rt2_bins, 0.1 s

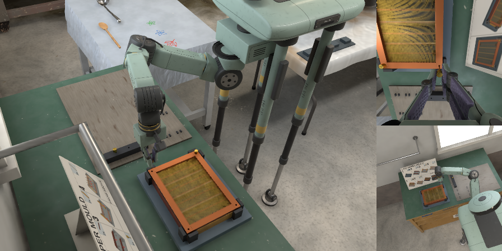R 672 234 133, 0 0 -100, 100 0 0, 11. Base. Camera 963 899 990, -38 -60 -70, -86 50 4

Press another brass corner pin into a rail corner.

0 128 127 125 126 127 128 254 128 128 128
